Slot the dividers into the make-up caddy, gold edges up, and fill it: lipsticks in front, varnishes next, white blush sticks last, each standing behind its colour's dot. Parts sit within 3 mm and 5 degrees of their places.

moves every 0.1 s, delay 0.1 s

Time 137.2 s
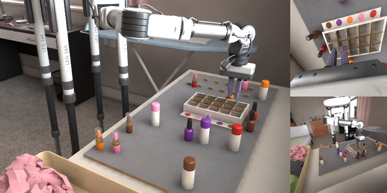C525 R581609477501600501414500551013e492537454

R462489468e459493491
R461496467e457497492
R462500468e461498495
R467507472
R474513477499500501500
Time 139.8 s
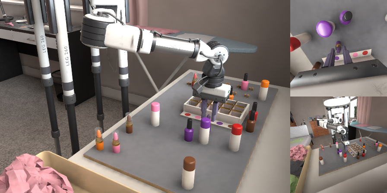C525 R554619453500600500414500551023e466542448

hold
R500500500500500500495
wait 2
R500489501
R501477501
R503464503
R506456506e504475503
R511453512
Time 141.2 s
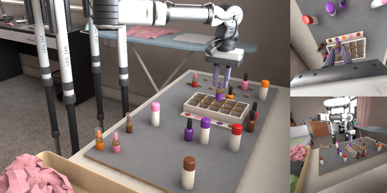C525 R566592465500600500414500551023e477529451

R516508517
R506510506
R500507500
R500503500
hold
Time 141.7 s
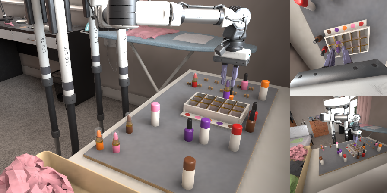C525 R573595473500600500414500551023e485530453

R500500500
hold
hold
hold
R500509500
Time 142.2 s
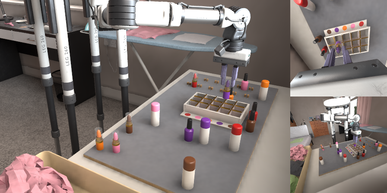C525 R573595473500600500414500551023e485530453

R499519499500500499500
R499532499e499516497
R500540499e502518498
R500539500e504518499
R500531500500500500500e502516499
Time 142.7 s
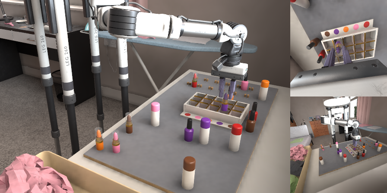C525 R573610473501600500414500551023e486536452

R500519500e503509500
R500509500500500500510e501503500
R500502500500500500509e501503500
Re501503500
hold
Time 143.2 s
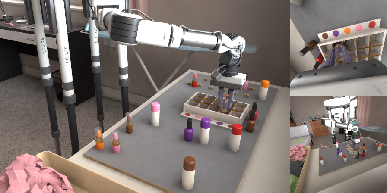C525 R573617473500600500414500551023e487541452

hold
R500500500
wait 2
R500488500
R500474501
R499462507e498477502
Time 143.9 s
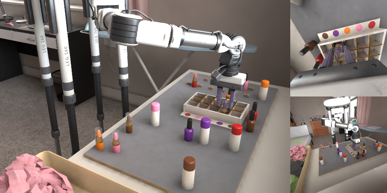C525 R573617473500600500414500551032e486541452

R497458516500500500512
R494467532
R492481546e506487504
R491493554e511490505
R490498556e515493506
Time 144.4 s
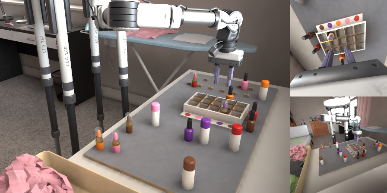C525 R571598486501600500414501551041e486531453

R490500555e518495507
R491500555501500501500e522495509
R491500556e525496511
R490500556e527496513
R490500555e529496515
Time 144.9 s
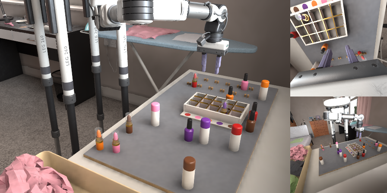C525 R565598515500600500414500552044e497527458

R490501555e532497518
R491502555e534498521
R491505553e535500524
R492514544e531505522
R494522532e525511517
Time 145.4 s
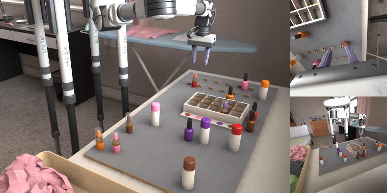C525 R560599545501600500414501551044e514526468

R497521516e515511510
R499515505e506507504
hold
R500502500
hold
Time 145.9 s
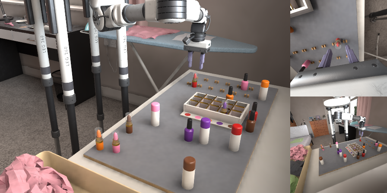C525 R558607553501600500414500551044e521529473

hold
R501508499
R502517500500500501500
R501524500
R501525500
R500518500
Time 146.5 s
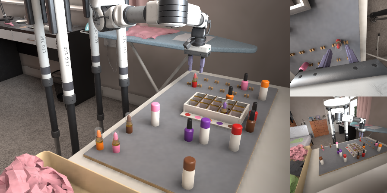C525 R559612553500600500414500551044e522533473

R500510500e502503501
R500504500e501498501
hold
hold
R500499500500500500475
